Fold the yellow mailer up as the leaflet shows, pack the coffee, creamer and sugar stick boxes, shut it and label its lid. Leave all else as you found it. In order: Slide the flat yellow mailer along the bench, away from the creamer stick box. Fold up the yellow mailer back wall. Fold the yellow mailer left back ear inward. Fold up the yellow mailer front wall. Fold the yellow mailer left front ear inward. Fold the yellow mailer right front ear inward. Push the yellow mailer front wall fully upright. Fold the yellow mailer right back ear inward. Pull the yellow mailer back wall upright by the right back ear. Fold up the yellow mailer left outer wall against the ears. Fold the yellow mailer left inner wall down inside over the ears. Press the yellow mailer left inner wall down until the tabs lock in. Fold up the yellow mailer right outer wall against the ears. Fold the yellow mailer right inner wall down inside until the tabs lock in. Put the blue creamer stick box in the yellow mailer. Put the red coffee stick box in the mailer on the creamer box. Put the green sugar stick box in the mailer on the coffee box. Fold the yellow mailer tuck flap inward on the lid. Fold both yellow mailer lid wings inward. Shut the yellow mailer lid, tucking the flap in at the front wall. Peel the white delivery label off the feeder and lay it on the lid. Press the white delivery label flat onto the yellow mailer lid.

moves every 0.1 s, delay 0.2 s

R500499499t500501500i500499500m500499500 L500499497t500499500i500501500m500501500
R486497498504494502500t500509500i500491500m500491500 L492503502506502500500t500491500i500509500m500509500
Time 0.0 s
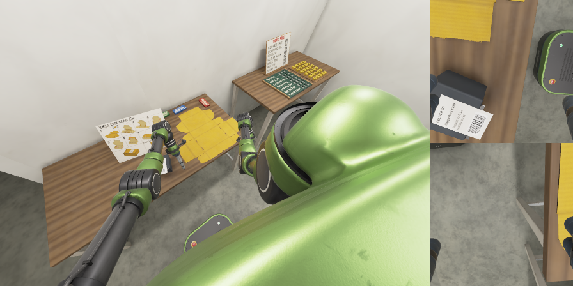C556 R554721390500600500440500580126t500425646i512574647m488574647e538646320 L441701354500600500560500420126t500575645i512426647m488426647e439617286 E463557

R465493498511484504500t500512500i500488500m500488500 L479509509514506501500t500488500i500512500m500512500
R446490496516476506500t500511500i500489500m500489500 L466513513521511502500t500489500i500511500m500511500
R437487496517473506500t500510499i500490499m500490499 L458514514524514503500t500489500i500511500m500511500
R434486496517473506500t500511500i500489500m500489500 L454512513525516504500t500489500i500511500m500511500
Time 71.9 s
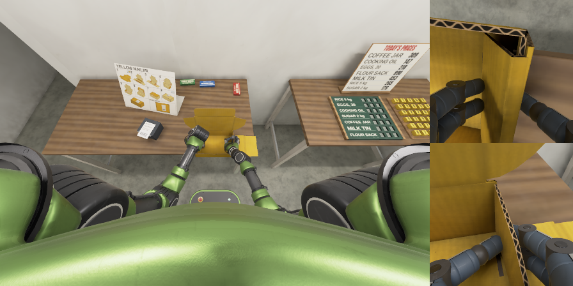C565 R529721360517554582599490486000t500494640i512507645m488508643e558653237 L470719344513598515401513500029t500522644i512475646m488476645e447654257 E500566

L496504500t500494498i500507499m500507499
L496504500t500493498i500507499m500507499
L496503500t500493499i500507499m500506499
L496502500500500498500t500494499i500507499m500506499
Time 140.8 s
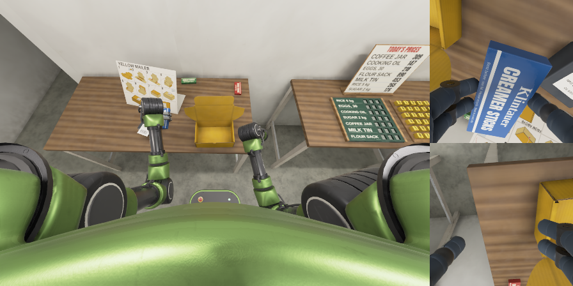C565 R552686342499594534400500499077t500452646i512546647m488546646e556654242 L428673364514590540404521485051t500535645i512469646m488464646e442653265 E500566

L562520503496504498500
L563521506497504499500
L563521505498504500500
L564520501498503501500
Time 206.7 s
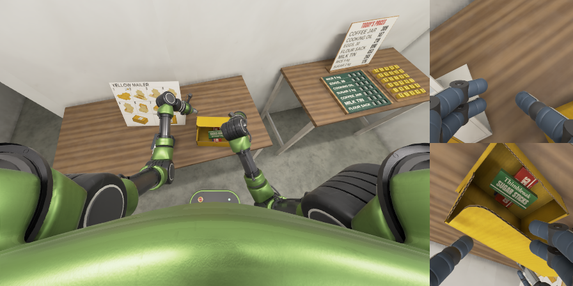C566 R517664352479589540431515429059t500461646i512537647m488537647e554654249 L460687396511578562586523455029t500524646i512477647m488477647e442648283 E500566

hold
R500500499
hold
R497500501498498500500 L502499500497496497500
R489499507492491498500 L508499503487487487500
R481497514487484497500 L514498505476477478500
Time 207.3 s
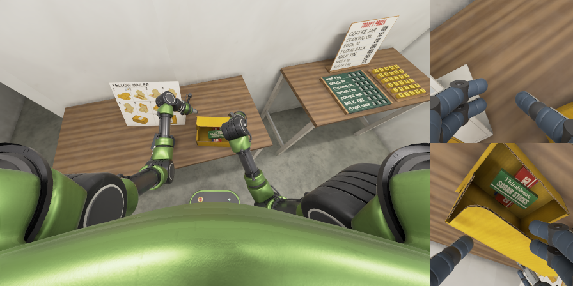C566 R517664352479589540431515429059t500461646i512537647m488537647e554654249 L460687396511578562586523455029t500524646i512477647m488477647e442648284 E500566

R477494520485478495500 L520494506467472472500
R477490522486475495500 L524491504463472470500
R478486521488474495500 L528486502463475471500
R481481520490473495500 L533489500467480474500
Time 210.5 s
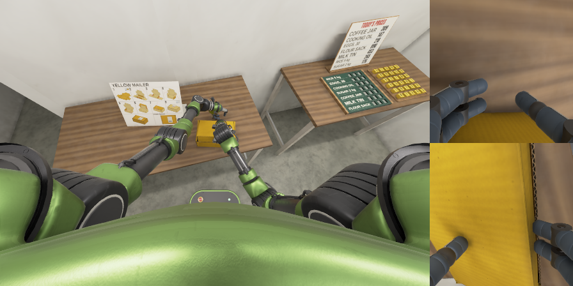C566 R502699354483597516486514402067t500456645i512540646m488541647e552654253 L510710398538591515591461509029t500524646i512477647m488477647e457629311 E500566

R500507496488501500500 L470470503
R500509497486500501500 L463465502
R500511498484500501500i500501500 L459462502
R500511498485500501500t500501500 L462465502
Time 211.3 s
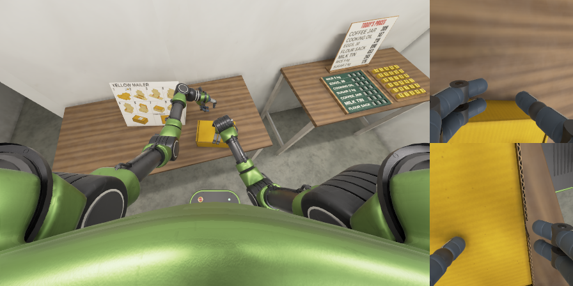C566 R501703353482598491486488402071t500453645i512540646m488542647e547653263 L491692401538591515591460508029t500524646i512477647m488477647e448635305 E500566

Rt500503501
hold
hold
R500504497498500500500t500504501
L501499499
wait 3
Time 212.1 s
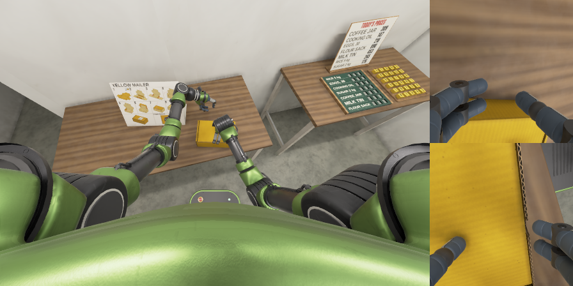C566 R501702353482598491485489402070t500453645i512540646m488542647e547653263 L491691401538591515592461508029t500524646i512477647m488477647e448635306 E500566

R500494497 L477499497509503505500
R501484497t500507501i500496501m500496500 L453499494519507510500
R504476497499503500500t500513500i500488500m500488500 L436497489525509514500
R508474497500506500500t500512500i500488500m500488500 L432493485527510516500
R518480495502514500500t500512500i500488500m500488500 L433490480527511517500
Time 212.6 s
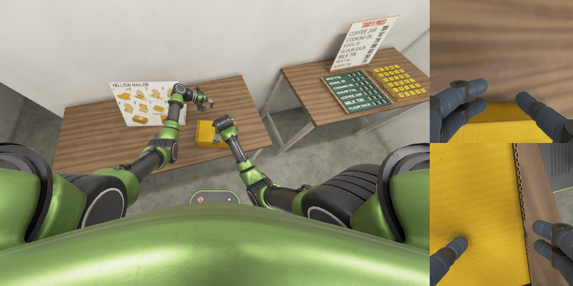C566 R501701352482598490486487402067t500457646i512540646m488541647e547653263 L484691400534591522594465502029t500524646i512477647m488477647e445638301 E500566

R528487493503521500500t500511500i500495500m500490500 L435487477526511519500
R535492492504527501500t500506500i500495500m500495500 L437487479525512520500
R537493492505528501500i500499500m500499500 L436488483525513522500
R538494491505529500500t500508498i500493499m500494499 L434491487525515525500
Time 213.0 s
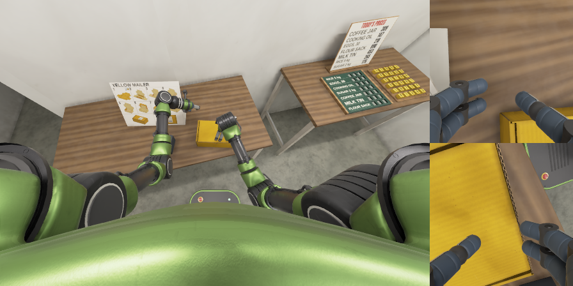C566 R507694351481598494472489405039t500471646i512527647m488528647e549653261 L461689395521585548597486482029t500524646i512477647m488477647e440647286 E500566

R537494491505529500500t500502500i500497500m500498500 L433492488526516527500
R537494491505529500500t500507498i500494499m500494499 L433493485525519530500
R536493492505529500500t500498500i500501500m500501500 L434493480524521532500
R537494491505529500500i500501500m500501500 L436493472521525534500
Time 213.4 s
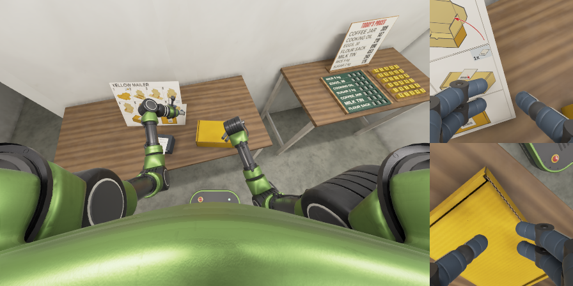C566 R519692349480598507442493419028t500478645i512523646m488523646e552654253 L437685391509571569592521467029t500524646i512477647m488477647e437650275 E500566

R536494491505528500500t500497501 L440494464519527536500
R537494491505528500500 L446496456515529536500
R536494492505529500500 L453499449511530536500
R537494492505529500500 L460503443507531534500
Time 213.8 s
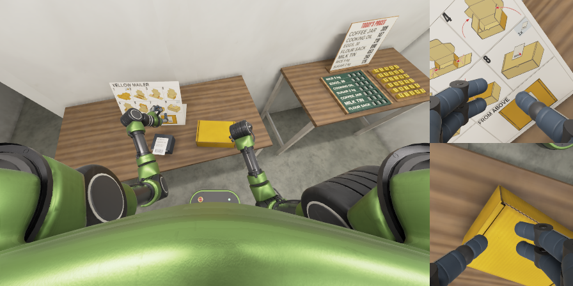C566 R532690347483597519418497443029t500477645i512522646m488523646e555654247 L415682383507553584564563455029t500524646i512477647m488477647e436652266 E500566

R537494492505529500500 L466506438503532532500
R537494492505529500500 L473508435500531528500
R534494492504527500500 L479509437497528524500
R524496494503519499500 L487507455497520516500
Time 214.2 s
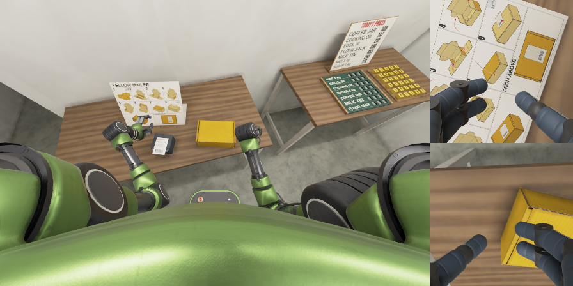C565 R545688345491595529403499475029t500476645i512523646m488523646e556654243 L400683365518549586515585449029t500524646i512477647m488477647e438654257 E500566

L494504477498510509500
R504499499
L501500499
hold
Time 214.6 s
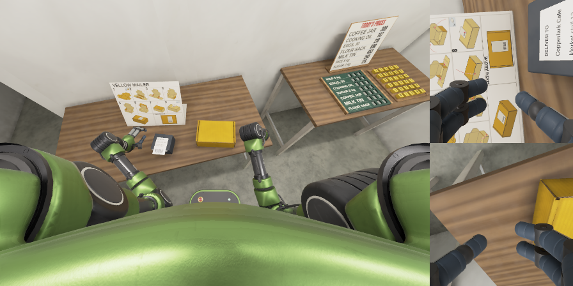C565 R554686343500594535400500499030t500476645i512523646m488523646e556654242 L394685348528556578483583447029t500524646i512477647m488477647e441654252 E500566

hold
hold
hold
R501499498
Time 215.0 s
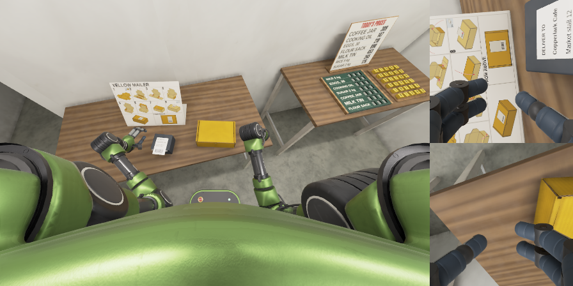C565 R554686343500594534400500500030t500476645i512523646m488523646e556654242 L394686348527556578482583447029t500524646i512477647m488477647e441654252 E500566

hold
hold
L500499499
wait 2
R500500499 B498497503
B492488511
B485475523
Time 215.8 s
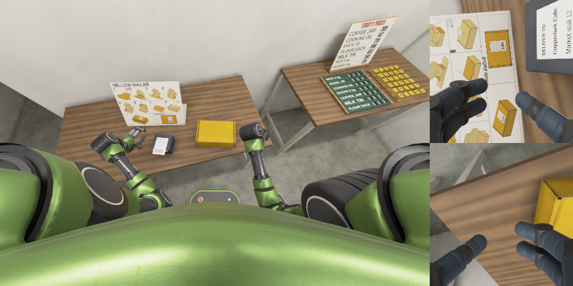C565 R554686343500594534400500500030t500476645i512523646m488523646e556654242 L394685348527556578482583447029t500524646i512477647m488477647e441654252 E500566

B478463533
B472455540
B469450544
B470450546
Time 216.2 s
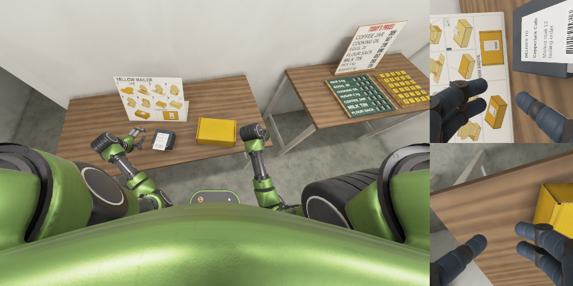C566 R556686342501594534400501500030t500476645i512523646m488523646e559654240 L396686347528556578482583447029t500524646i512477647m488477647e444654250 E500566

B473454543
B477462535
B483472525
B491485514
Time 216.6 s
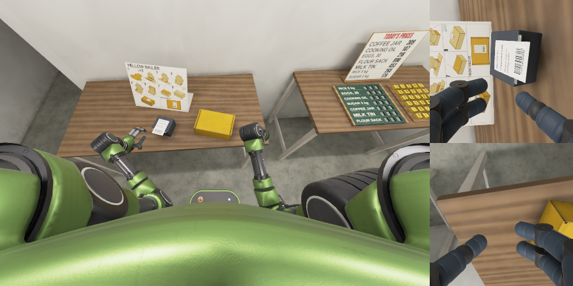C565 R554686344500594535400500500030t500476645i512523646m488523646e555654244 L394685349527556578482583447029t500524646i512477647m488477647e440654254 E500566

hold
hold
hold
hold
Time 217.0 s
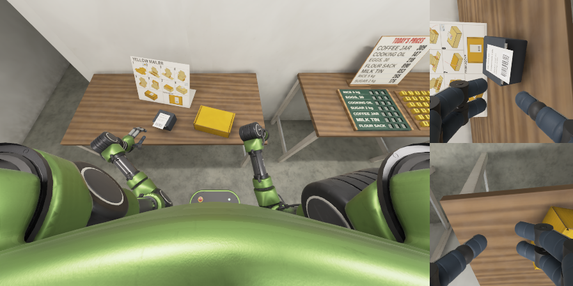C565 R553686343500594535400500499030t500476645i512523646m488523646e554654243 L393685348527556578481583447029t500524646i512477647m488477647e439654253 E500566

hold
hold
L505509507503500499500t500495500i500505500m500505500
L507521517507500498500
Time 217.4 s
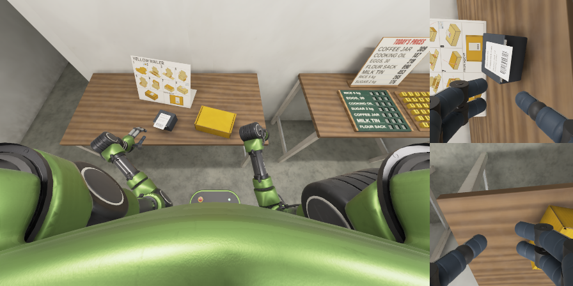C566 R555686343500594534400501500030t500476645i512523646m488523646e557654242 L395686348528556578482583447029t500524646i512477647m488477647e442654252 E500566

L509530524509500497500i500505500m500505500
L510532524510500497500t500492497i500506498m500506498
L511532524510500497500t500499500i500502500m500502500
L512531523510500497500t500499500
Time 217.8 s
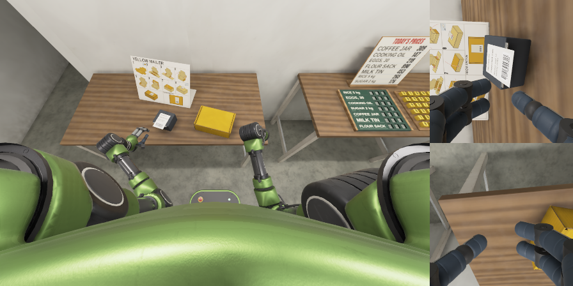C565 R554686343500594534400500499030t500476645i512523646m488523646e556654242 L396691353529551581483586452020t500519646i512481647m488481647e441654252 E500566

L511528523509500497500t500498500i500502500m500502500
L510525523508499498500t500501500i500501500m500501500
L509518522506499499500t500501500
L508511520m500499500
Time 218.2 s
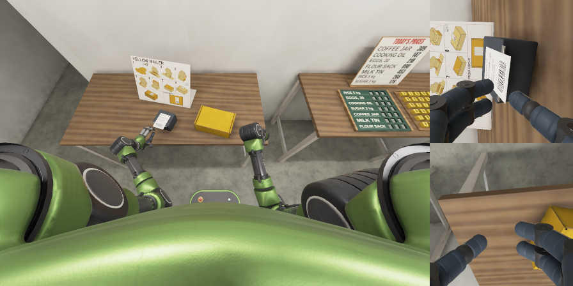C565 R554686343500594534400500500030t500476645i512523646m488523646e556654242 L400702361531540586487592462015t500516645i512484646m488484646e440654254 E500566

L508505520502500499500
L507503518
L506502512
hold
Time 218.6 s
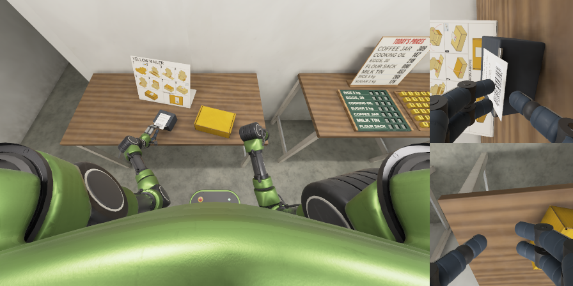C565 R554686343500594534400500500030t500476645i512523646m488523646e556654242 L403707369531535589488594467015t500517645i512485646m488484646e438654257 E500566

hold
Lt500497500i500504500m500504500
Lt500496500
Lt500496500i500504500m500504500
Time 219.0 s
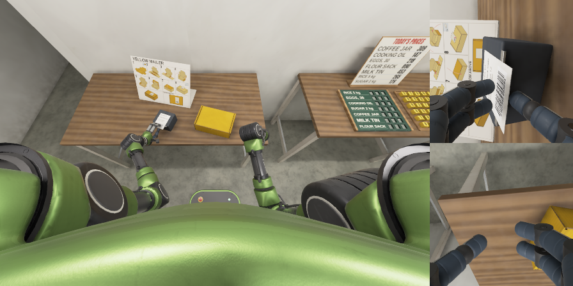C565 R554686343500594534400500500030t500476645i512523646m488523646e556654242 L404708372531534589489594468015t500517645i512485646m488484646e437654259 E500566

Lt500496500i500504500m500505500
Lt500496500i500504500
Lt500496500i500504500m500505500
Lt500496500i500505500m500505500
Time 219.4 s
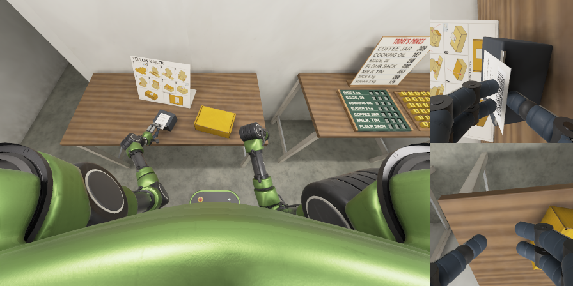C565 R554686343500594534400500500030t500476645i512523646m488523646e556654242 L404708372531534589489594468006t500512645i512489646m488489646e437654259 E500566

Lt500496500i500505500m500505500
L500497500i500501500m500502500
L501489501498500501500t500490495i500507496m500507496
L502478503495500502500t500480488i500515492m500516492
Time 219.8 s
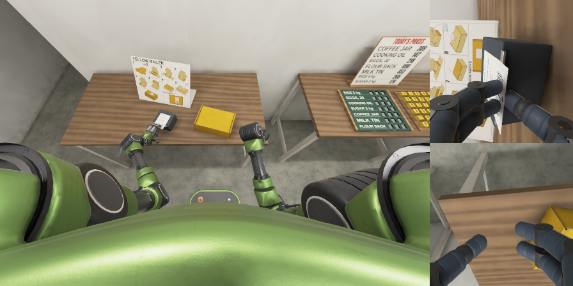C565 R554686343500594534400500500030t500476645i512523646m488523646e556654242 L404708372531534589489594468000t500509646i512493647m488493647e437654259 E500566

L503471506492500503500t500473482i500522487m500522487
L503468507491500504500t500476484i500521488
L504469509491500503500t500476485i500522488
L504469512493500503500t500481489i500518491m500517491
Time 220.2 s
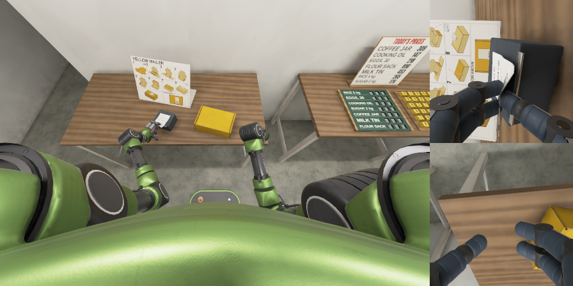C565 R554686343500594534400500500030t500476645i512523646m488523646e556654242 L405701374530541586487591462000t500505643i512494646m488495646e437654259 E500566

L505467514495500502500t500484492i500516493m500515493
L506463514496500501500i500516492
L504456509
R500499501500500501500 L506452503
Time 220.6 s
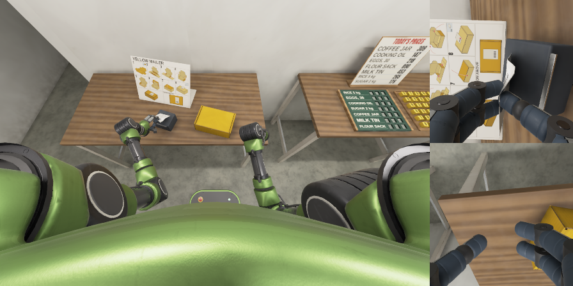C565 R554686343500594534400500500030t500476645i512523646m488523646e556654242 L406690378528549583484587454000t500506644i512494646m488495646e435653264 E500566

R496496510499499504500 L524463500
R492493521497498508500 L547478501
R489490529496497512500 L564492502500500500500t500482490i500517491m500516492
R489490533496496513500 L570496503500499500500t500484491i500516492m500515493
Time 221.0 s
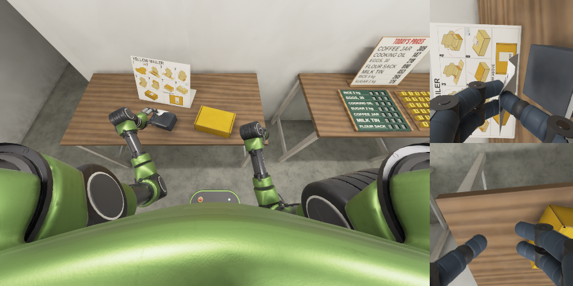C565 R553685345498594534400498499030t500476645i512523646m488523646e556654243 L411676380528550582484587453000t500506644i512494646m488495646e435652267 E500566

R489489533496496513500 L571497502
R488489533496496513500 L571496501501499500500
R487489532496496513500 L570496501
R487489532497497513500 L570496501501499500500
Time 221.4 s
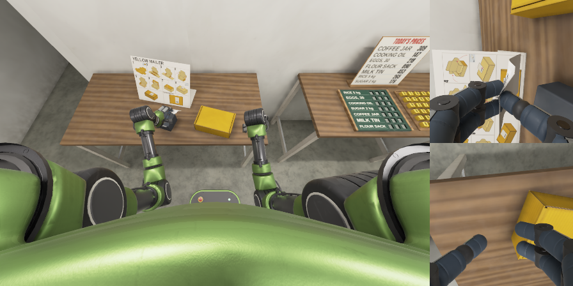C566 R549682356482594528402483495030t500476645i512523646m488523646e553654256 L434675381527551582484586452000t500506644i512494646m488495646e440653262 E500566

R487489532497497513500 L570497501
R488489532496497513500 L571497502
R488489533496496513500 L571497502500500499500
R488489533496496513500 L571496502500499499500
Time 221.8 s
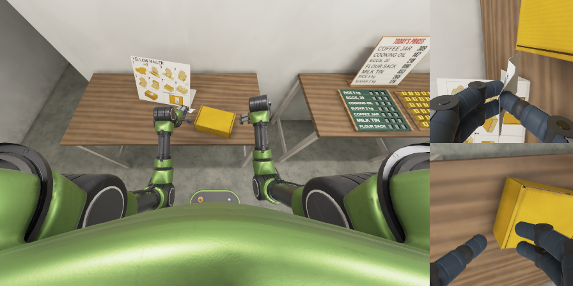C566 R544679367467591523406468493030t500476645i512523646m488523646e552652270 L458674382526550583484587453000t500506644i512494646m488495646e444654260 E500566

R488489532496496513500 L570497501
R487489532496497513500 L570496502
R488489532496497513500 L570496501500500500500
R488490530497497512500 L566496502500499500500
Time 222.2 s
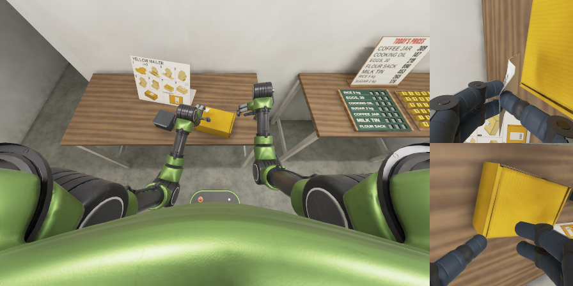C566 R539675378452586516412453490030t500476645i512523646m488523646e553647284 L483673383525550583485587452000t500506644i512494646m488495646e448653264 E500566

R492493521498498509500 L547498500
hold
R498498502 L507499498
hold
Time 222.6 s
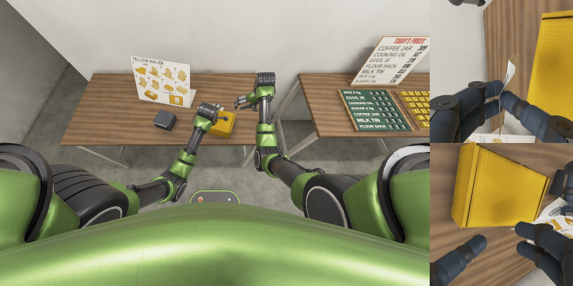C566 R535673387441580511419442490030t500476645i512523646m488523646e554642296 L503672383523550583486587452000t500506644i512494646m488495646e454651270 E500566

hold
hold
hold
L499499500
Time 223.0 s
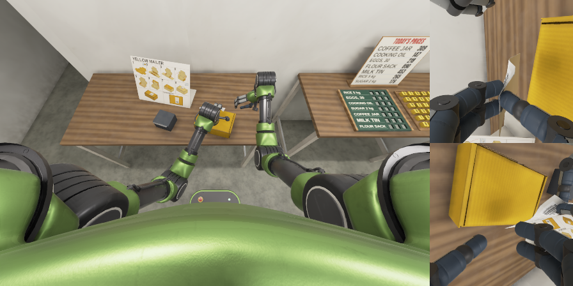C566 R535672388440579511420441490030t500476645i512523646m488523646e554641297 L504672383524550583486587452000t500506644i512494646m488495646e455651271 E500566

R499499500 L498499500
R498499500 L498499500
hold
hold
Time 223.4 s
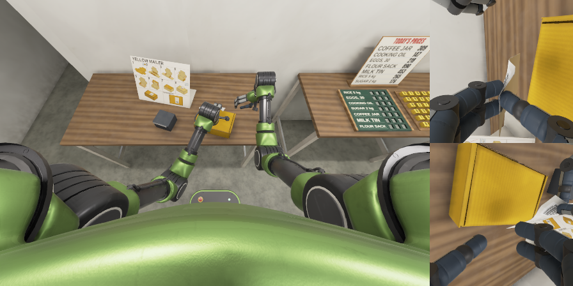C566 R535672388440579511420441490030t500476645i512523646m488523646e554641297 L503672384524550583486587452000t500506644i512494646m488495646e455651271 E500566

Lt500485492i500517491m500515492
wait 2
R490506501 L498517498500501500500
R480513504 L496533496
R473518507 L496539496500501500500
